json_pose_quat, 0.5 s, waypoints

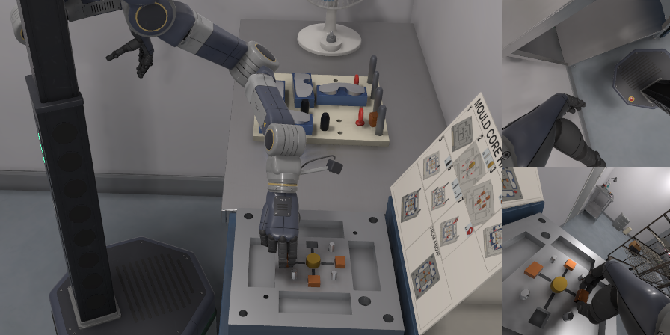R 222 -631 71, 0 -2 -100, -46 -89 2, 19, tips 15 28 124, 24 62 126, 7 62 125, -10 43 56, -22 41 51. L 116 257 63, -67 14 -73, -75 -9 66, 96, tips 15 12 123, 21 -106 124, 4 -106 125, -13 -107 122, -28 -104 102. Base. Camera -244 -1524 1087, 31 72 -62, 92 -39 1
{"right": {"position": [0.222, -0.631, 0.071], "rotation": [0.010, 0.972, -0.234, 0.003], "gripper": 0.019, "thumb": [0.015, 0.028, 0.124], "index": [0.024, 0.062, 0.126], "middle": [0.007, 0.062, 0.125], "ring": [-0.010, 0.043, 0.056], "little": [-0.022, 0.041, 0.051]}, "left": {"position": [0.116, 0.257, 0.063], "rotation": [0.195, 0.671, -0.645, -0.309], "gripper": 0.096, "thumb": [0.015, 0.012, 0.123], "index": [0.021, -0.106, 0.124], "middle": [0.004, -0.106, 0.125], "ring": [-0.013, -0.107, 0.122], "little": [-0.028, -0.104, 0.102]}, "base": [0.000, 0.000, 0.000]}

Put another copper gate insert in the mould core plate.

{"right": {"position": [0.221, -0.631, 0.063], "gripper": 0.004, "thumb": [0.016, 0.041, 0.121], "index": [0.022, 0.054, 0.123], "middle": [0.006, 0.057, 0.122], "ring": [-0.011, 0.042, 0.056], "little": [-0.021, 0.041, 0.052]}}
